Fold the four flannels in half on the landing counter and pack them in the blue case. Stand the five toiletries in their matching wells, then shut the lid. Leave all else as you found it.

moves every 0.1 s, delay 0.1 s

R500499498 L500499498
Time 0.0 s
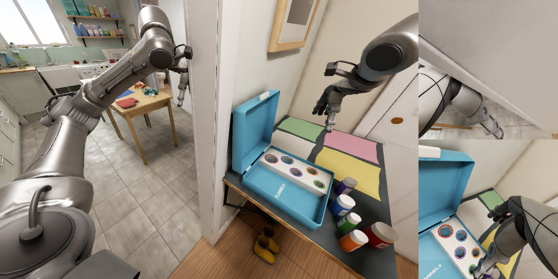C538 R590557350500600500538500592104t509490633i525612635m507613635r489613631e634537265 L479550382500600500462500408104t509510633i525388635m506387635r489387631e397549340 E522537

E492500
R500499499 E471501
L500499499 E440503
E407505
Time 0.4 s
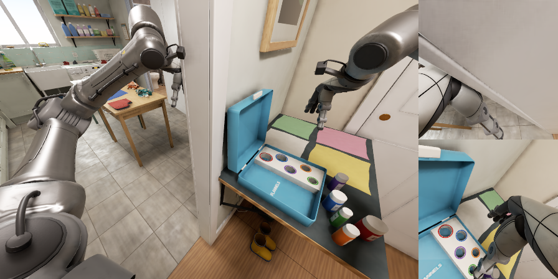C538 R582557356500600500532500595104t509490633i525612635m507613635r489613631e631537274 L468550380500600500468500405104t509510633i525388635m506387635r489387631e390549333 E518537

E380506
E361507
E353508
E355507
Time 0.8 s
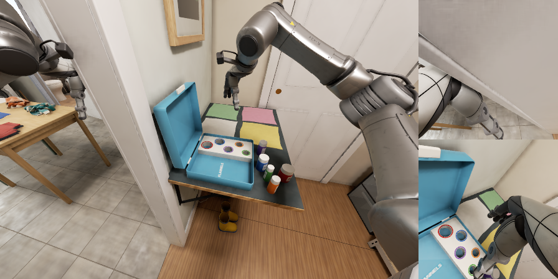C540 R506556381500600500481500598104t509490633i525612635m507613635r489613631e590536334 L396550346500600500519500402104t509510633i525388635m506387635r489387631e351549265 E489538

E369507
E393505
E425504
hold
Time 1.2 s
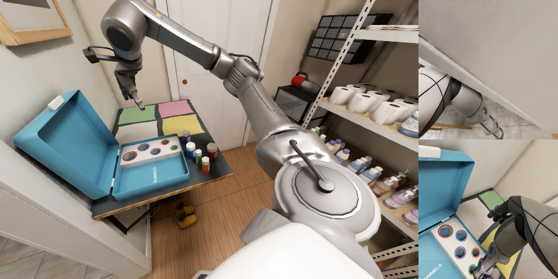C541 R424555363500600500432500573104t509490633i525612635m507613635r489613631e519536367 L348549275500600500568500427104t509510633i525388635m506387635r489387631e353548183 E457540

hold
hold
hold
hold
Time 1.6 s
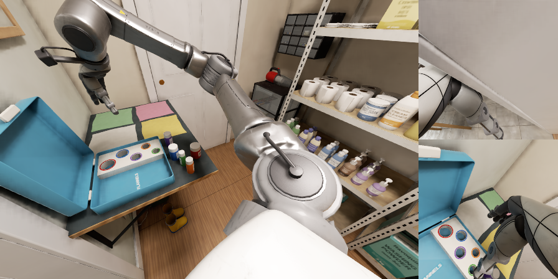C541 R410555356500600500425500566104t509490633i525612635m507613635r489613631e506535369 L344549260500600500575500434104t509510633i525388635m506387635r489387631e358548169 E451540

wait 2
E503500
E515499
E536498
E561496
E587494
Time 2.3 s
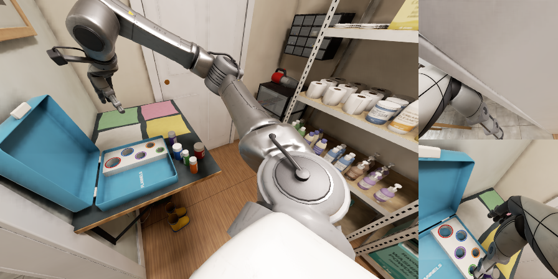C541 R418555360500600500429500570104t509490633i525612635m507613635r489613631e514535368 L347549269500600500571500429104t509510633i525388635m506387635r489387631e355548178 E455540

E611493
E632491
E649490
E663490
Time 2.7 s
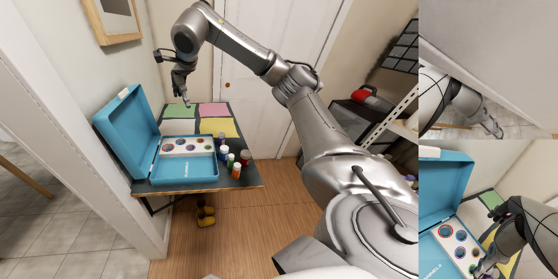C540 R482556381500600500466500594104t509490633i525612635m507613635r489613631e572536347 L379550329500600500534500406104t509510633i525388635m506387635r489387631e347549243 E480538

E671489
E675489
E674489
E668489
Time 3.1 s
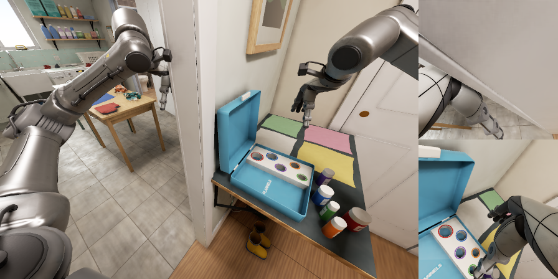C537 R589557351500600500537500593104t509490633i525612635m507613635r489613631e633537266 L477551382500600500462500407104t509510633i525388635m506387635r489387631e396550339 E522536

E658490
E642491
E623492
E600494
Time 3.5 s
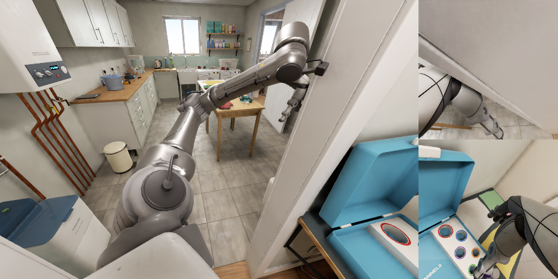C534 R648558261500600500589500546104t509490633i525612635m507613635r489613631e626538167 L583552357500600500411500454104t509510633i525388635m506387635r489387631e493551377 E562533

E575495
E547497
hold
hold
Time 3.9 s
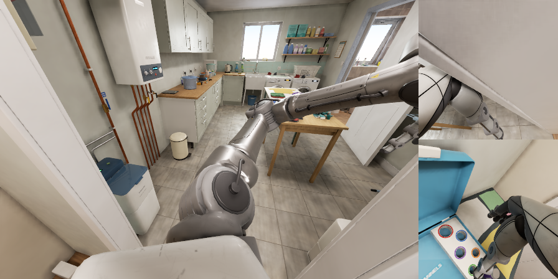C533 R650559203500600500599500510104t509490633i525612635m507613635r489613631e595539124 L625553316500600500400500490104t509510633i525388635m506387635r489387631e549551368 E584532

hold
hold
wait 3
E494501
E477503
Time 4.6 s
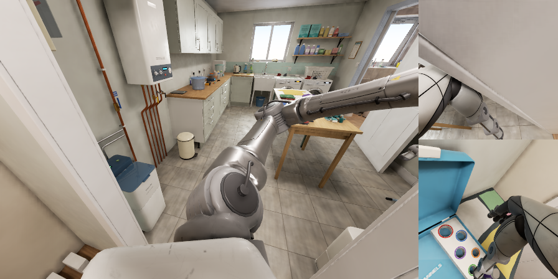C533 R649559198500600500600500507104t509490633i525612635m507613635r489613631e592539121 L628553312500600500400500493104t509510633i525388635m506387635r489387631e553552366 E586532

E452507
E424512
E397516
E373519
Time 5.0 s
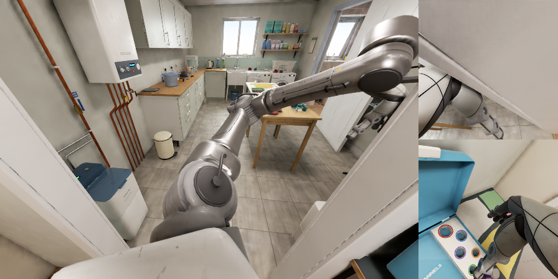C535 R652558233500600500596500529104t509490633i525612635m507613635r489613631e613538145 L605552339500600500404500471104t509510633i525388635m506387635r489387631e521551375 E573533

E354522
E340524
E332525
E330525
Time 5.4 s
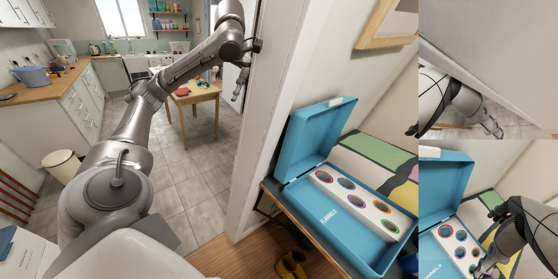C540 R617556324500600500560500580104t509490633i525612635m507613635r489613631e639536231 L517549382500600500440500420104t509510633i525388635m506387635r489387631e427548361 E536539

E334525
E345523
E362521
E383518
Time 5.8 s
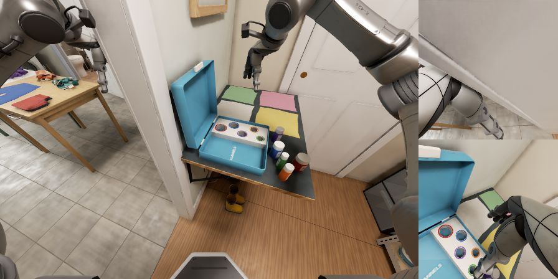C546 R524553381500600500492500600104t509490633i525612635m507613635r489613631e601533324 L410547358500600500508500400104t509510633i525388635m506387635r489387631e357546283 E495545

E409514
E438509
hold
hold
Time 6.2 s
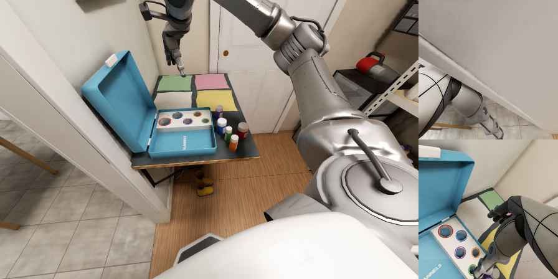C550 R464552380500600500455500589104t509490633i525612635m507613635r489613631e557532357 L367546316500600500545500411104t509510633i525388635m506387635r489387631e346545226 E473548

hold
hold
hold
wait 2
B498501501
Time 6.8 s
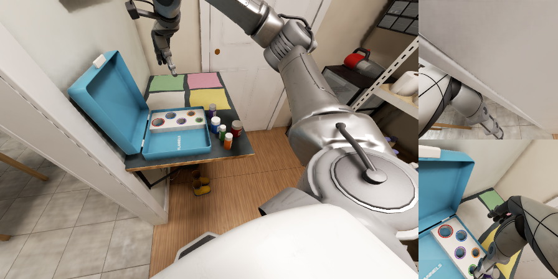C550 R460552379500600500452500588104t509490633i525612635m507613635r489613631e553532359 L365546312500600500548500412104t509510633i525388635m506387635r489387631e346545222 E471549

B488505505
B473510510
B461515514
B454517517
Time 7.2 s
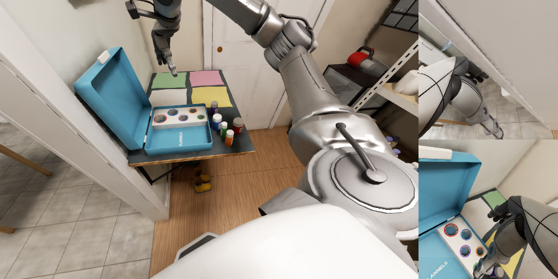C550 R460553378500600499452501588104t509490633i525612635m507613635r489613631e554532358 L365546311500600499548499412104t509510633i525388635m506387635r489387631e346544222 E471549

B454517517
B462515515
B475510510
hold
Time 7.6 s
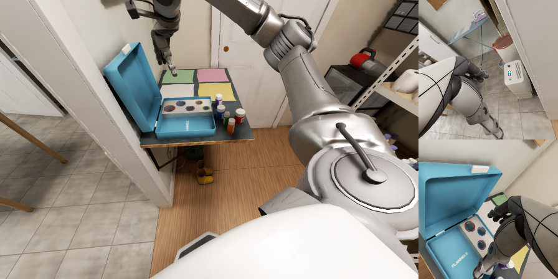C550 R459551380500600501452500588104t509490633i525612635m507613635r489613631e554532363 L365545313500600501548500412104t509510633i525388635m506387635r489387631e346545227 E471549

B498495503
B496487508
B491479513
B488471518
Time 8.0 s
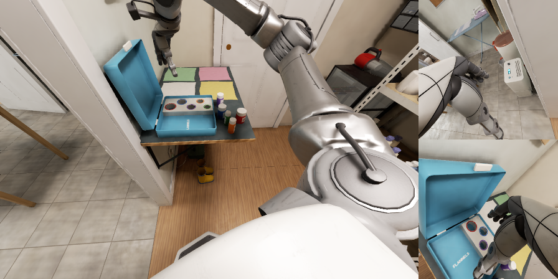C550 R460553379501600499452501588104t509490633i525612635m507613635r489613631e554532357 L365547312501600499548499412104t509510633i525388635m506387635r489387631e347545222 E471549

B484464522
B481457526
B480451529
B479446533
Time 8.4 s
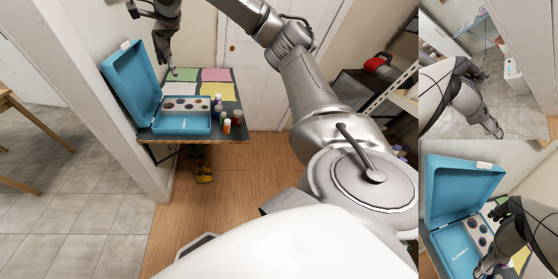C550 R460552379500600500452500588104t509490633i525612635m507613635r489613631e553532359 L365546312500600500548500412104t509510633i525388635m506387635r489387631e344545224 E471549

B477442535
B475439537
B474437538
B475436538
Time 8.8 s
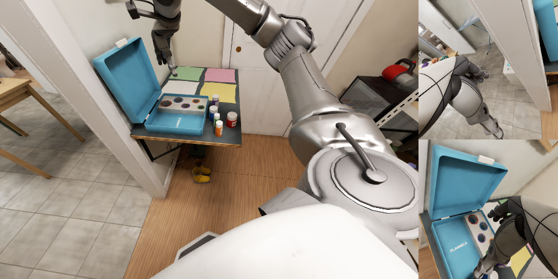C550 R460552379500600500452500588104t509490633i525612635m507613635r489613631e552532358 L365546312500600500548500412104t509510633i525388635m506387635r489387631e343545224 E471549

B475436538
B475438538
B476441536
B478445534
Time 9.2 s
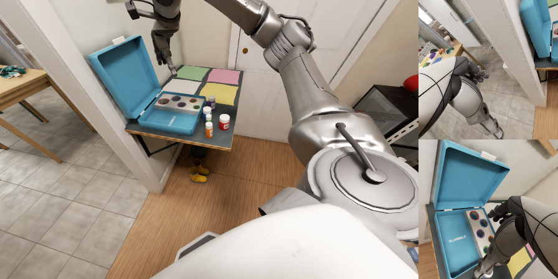C550 R459552379500600500452500588104t509490633i525612635m507613635r489613631e551532358 L365546312500600500548500412104t509510633i525388635m506387635r489387631e343545224 E471549

B479449531
B481455527
B484461524
B487469519
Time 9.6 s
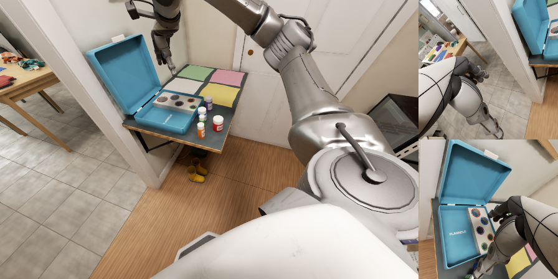C550 R459552379500600500452500588104t509490633i525612635m507613635r489613631e552532358 L365546312500600500548500412104t509510633i525388635m506387635r489387631e344545223 E471549

B490476514
B493484510
B497493505
hold
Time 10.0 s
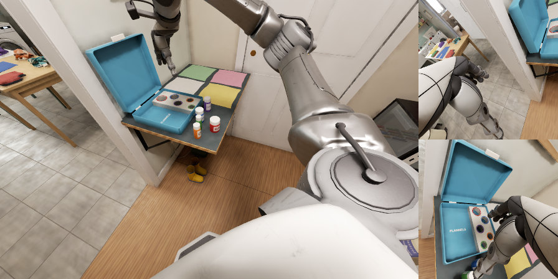C550 R459552379500600500452500588104t509490633i525612635m507613635r489613631e552532359 L365546312500600500548500412104t509510633i525388635m506387635r489387631e345545222 E471549

hold
hold
hold
hold
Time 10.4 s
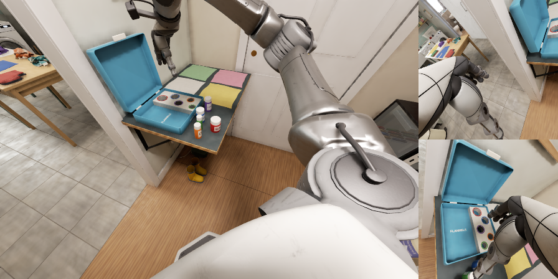C550 R460552379500600500452500588104t509490633i525612635m507613635r489613631e554532359 L365546312500600500548500412104t509510633i525388635m506387635r489387631e347545222 E471549

hold
hold
hold
hold
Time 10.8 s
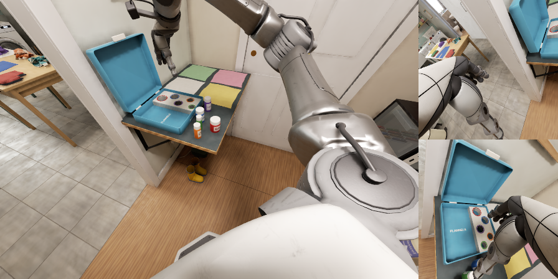C550 R460552379500600500452500588104t509490633i525612635m507613635r489613631e553532359 L365546312500600500548500412104t509510633i525388635m506387635r489387631e346545222 E471549

B501496502
B502490505
B502484509
B503478512
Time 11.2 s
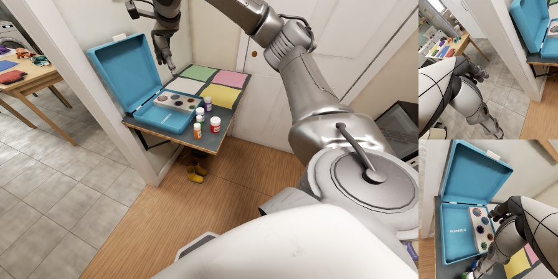C550 R460552379500600500452500588104t509490633i525612635m507613635r489613631e554532359 L365546312500600500548500412104t509510633i525388635m506387635r489387631e347545223 E471549

B504472516
B506467519
B507462521
B507457524
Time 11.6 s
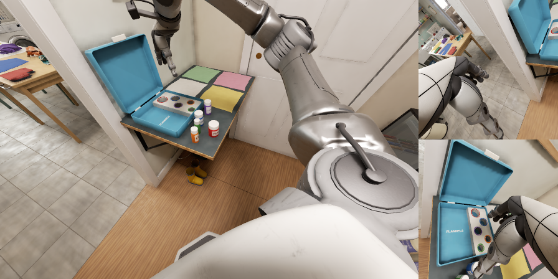C550 R460552379500600500452500588104t509490633i525612635m507613635r489613631e553532358 L365546312500600500548500412104t509510633i525388635m506387635r489387631e345545223 E471549

B508453527
B509448529
B510444531
B511440534
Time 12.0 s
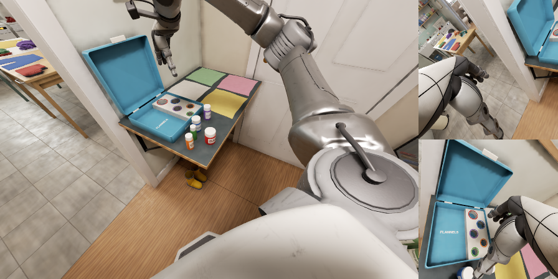C550 R460552379500600500452500588104t509490633i525612635m507613635r489613631e553532357 L365546312500600500548500412104t509510633i525388635m506387635r489387631e344545223 E471549

B511437535
B512435537
B513433538
B513430539
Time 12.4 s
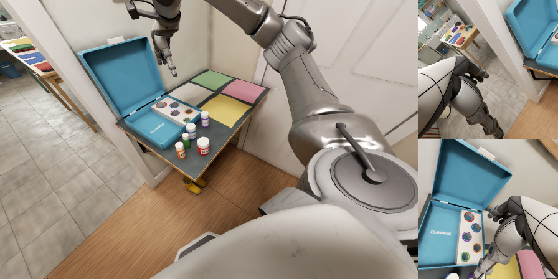C550 R459552379500600500452500588104t509490633i525612635m507613635r489613631e552532356 L365546312500600500548500412104t509510633i525388635m506387635r489387631e343545222 E471549

B512430539
B513429540
B513429540
B513429540
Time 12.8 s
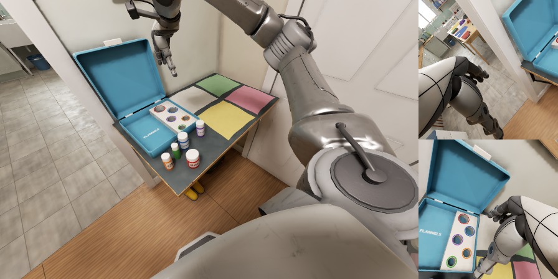C550 R459552379500600500452500588104t509490633i525612635m507613635r489613631e552532356 L365546312500600500548500412104t509510633i525388635m506387635r489387631e343545222 E471549

B513430540
B513432539
B512434537
B512436536
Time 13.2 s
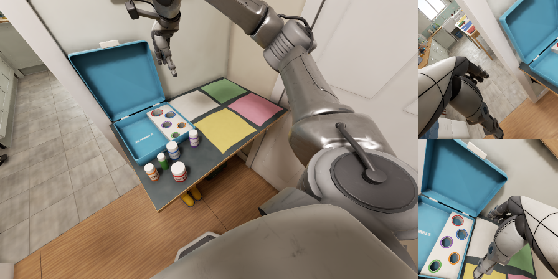C550 R459552379500600500452500588104t509490633i525612635m507613635r489613631e552532356 L365546312500600500548500412104t509510633i525388635m506387635r489387631e343545222 E471549

B511439534
B510441533
B510445531
B509449529
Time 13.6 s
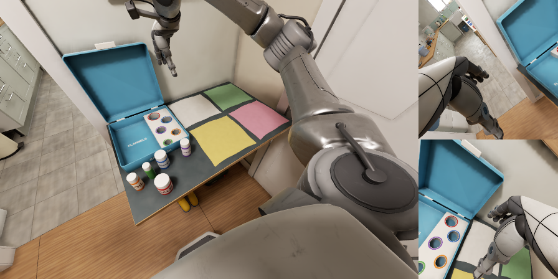C550 R459552379500600500452500588104t509490633i525612635m507613635r489613631e552532356 L365546312500600500548500412104t509510633i525388635m506387635r489387631e344545222 E471549

B508454526
B507459523
B506464520
B505470517
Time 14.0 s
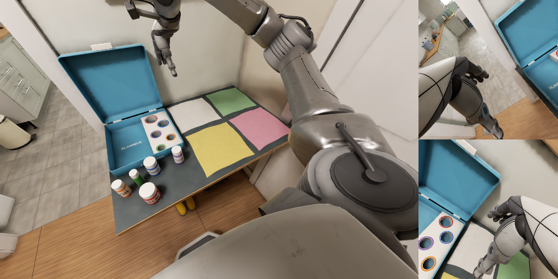C550 R459552379500600500452500588104t509490633i525612635m507613635r489613631e552532357 L365546312500600500548500412104t509510633i525388635m506387635r489387631e344545222 E471549

B504475514
B503481511
B502487507
B501493504
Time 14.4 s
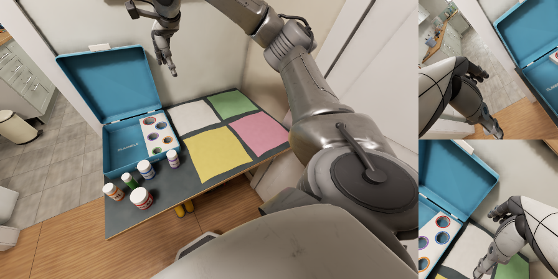C550 R459552379500600500452500588104t509490633i525612635m507613635r489613631e553532358 L365546312500600500548500412104t509510633i525388635m506387635r489387631e345545222 E471549

hold
hold
hold
hold
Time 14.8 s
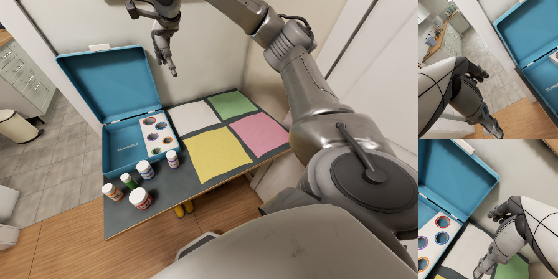C550 R460552379500600500452500588104t509490633i525612635m507613635r489613631e554532359 L365546312500600500548500412104t509510633i525388635m506387635r489387631e347545222 E471549

hold
E501500
E516498
E540493
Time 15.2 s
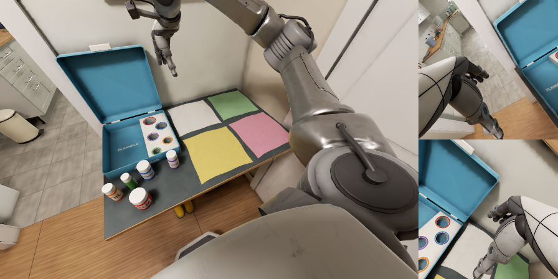C550 R460552379500600500453500588104t509490633i525612635m507613635r489613631e554532358 L365546313500600500547500412104t509510633i525388635m506387635r489387631e346545223 E472549

E561490
E565489
E547492
hold
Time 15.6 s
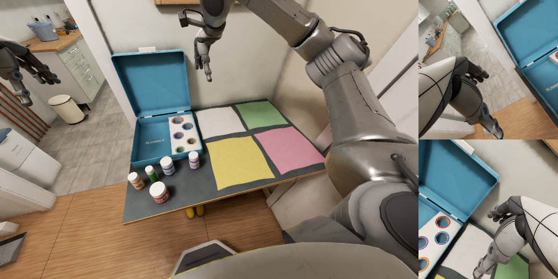C548 R496553383500600500475500597104t509490633i525612635m507613635r489613631e583533341 L389547341500600500525500403104t509510633i525388635m506387635r489387631e349546258 E485546

hold
hold
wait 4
R500499498
R498500497499499502500
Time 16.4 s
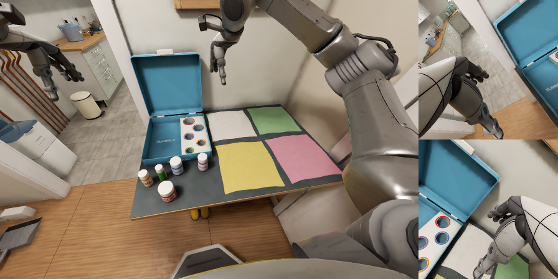C547 R505553383500600500480500598104t509490633i525612635m507613635r489613631e589533336 L395547347500600500520500402104t509510633i525388635m506387635r489387631e351546266 E488546

R495502495498498505500
R492503493497497508500e502505500
R488502491495496511500e505507499
R486501489494496513500e505508499
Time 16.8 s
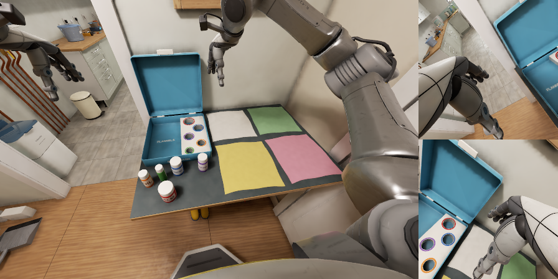C547 R502554381493600497477502597104t509490633i525612635m507613635r489613631e590535336 L395547347500600500520500402104t509510633i525388635m506387635r489387631e351546266 E488546

R483500486493496516500e506512499
R481498483491496519500e509515498
R480494482489496523500e508516498
R480488481487496526500e512518496
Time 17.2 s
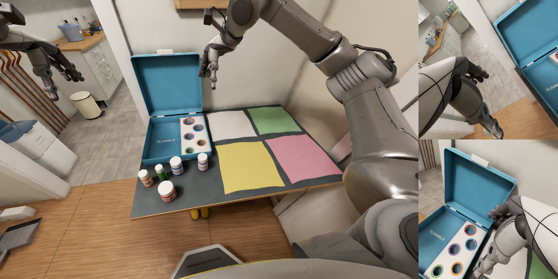C547 R494554375471595485470506595104t509490633i525612635m507613635r489613631e593539335 L395547347500600500520500402104t509510633i525388635m506387635r489387631e351546266 E488546

R481481480485498529500e513518495
R483473481483499532500e514519494
R488466485481501534500e514522494
R495459491478503536500e514522493
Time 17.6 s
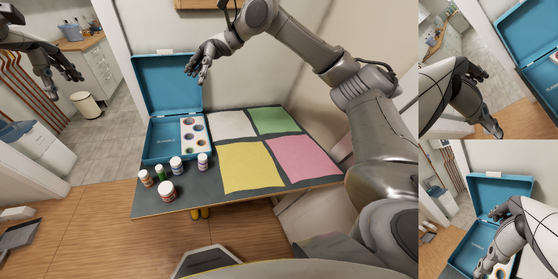C547 R483545366437569465463512592104t509490633i525612635m507613635r489613631e599545333 L395547347500600500520500402104t509510633i525388635m506387635r489387631e351546266 E488546

R503452499474505538500e515522491
R513447509470508540500e515524490
R522448519462510541500e512526491
R526457525450508539500e509526492
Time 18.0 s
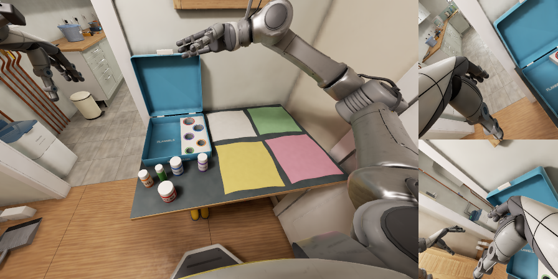C547 R483523365411510456460525588104t509490633i525612635m507613635r489613631e606553329 L395547347500600500520500402104t509510633i525388635m506387635r489387631e351546266 E488546

R521472524441501533500e502525496
R510488517439494526500
R500499511439488521500
R495504508439484518500e488519505
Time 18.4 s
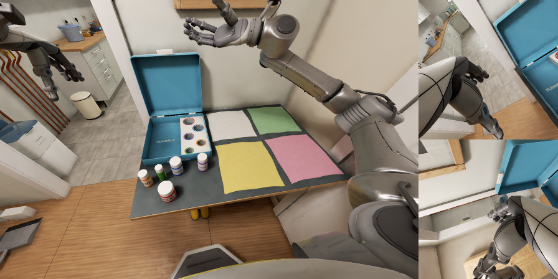C547 R491507377421440484442563551104t509490633i525612635m506613635r489613631e608562326 L395547347500600500520500402104t509510633i525388635m506387635r489387631e351546266 E488546

R494508507440482516500e487519505
R493511506439480515500e488518504
R492514505439479513500e487517504
R491517503438477512500e486518504
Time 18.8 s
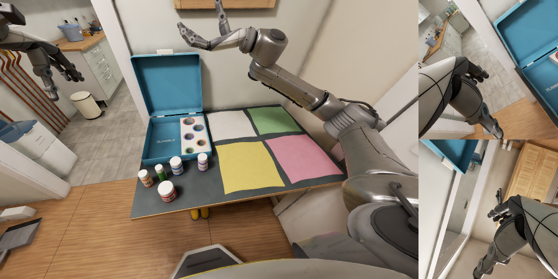C547 R489510382437429531422556470104t509490633i525612635m506613635r489613631e604569328 L395547347500600500520500402104t509510633i525388635m506387635r489387631e351546266 E488546

R490516501438476512500e487517503
R489515500436474513500
R489511505435475515500
R490505513442481514500e486508505
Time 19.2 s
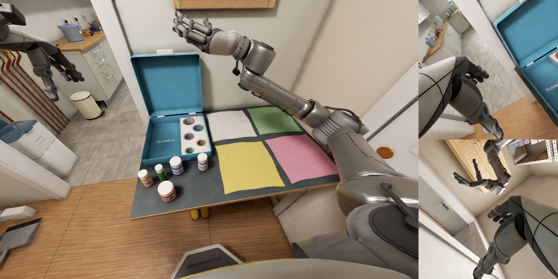C547 R484519385429464561441483421104t509490633i525612635m506613635r489613631e599576329 L395547347500600500520500402104t509510633i525388635m506387635r489387631e351546266 E488546

R489503520454489511500e489499506
R486508521461494506500e489498506
R483515517464495502500e489498506
R480521510466495499500e491497505
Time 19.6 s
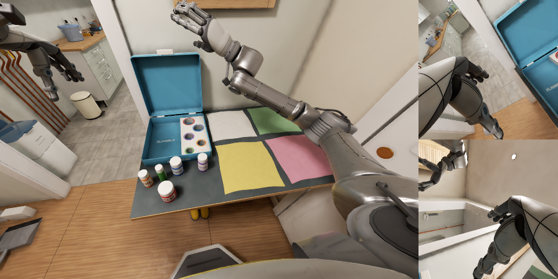C547 R478524393419499559464422449104t509490633i525612635m506613635r489613631e594577331 L395547347500600500520500402104t509510633i525388635m506387635r489387631e351546266 E488546

R480528503468494495500e493496504
R487536499470495490500e499492502
R503546499474498482500e513489497
R523554497481500475500e525487491
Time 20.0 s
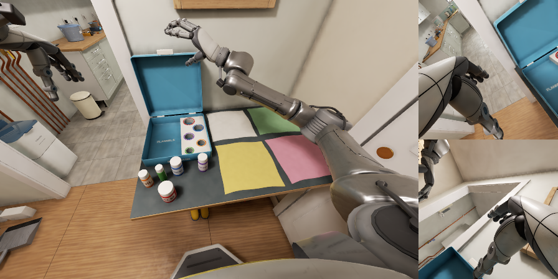C547 R470538396416531544461408490104t509490633i525612635m506613635r489613631e592575333 L395547347500600500520500402104t509510633i525388635m506387635r489387631e351546266 E488546

R539561486486498468500e535482486
R549553482490498468500e536479484
R552545481492497470500e530480485
R551540476493494472500e526482485
